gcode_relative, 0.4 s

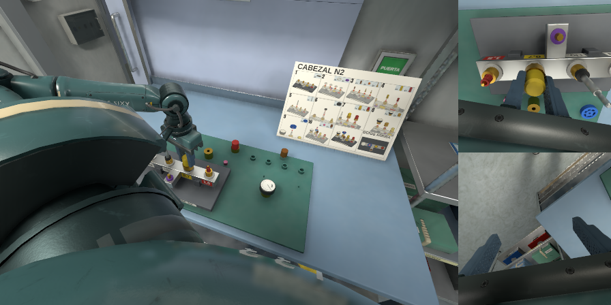R 358 -214 330, 0 0 -100, 0 100 0, 110. L 262 441 118, 0 0 -100, -19 98 0, 27. Base. Head 47 46. Camera 84 59 562, 47 51 -72, 73 -68 0

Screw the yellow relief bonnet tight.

T2 G91 G1 X0.0 Y-0.4 Z-0.2 A0.0 B0.1 C-13.7 S16.3
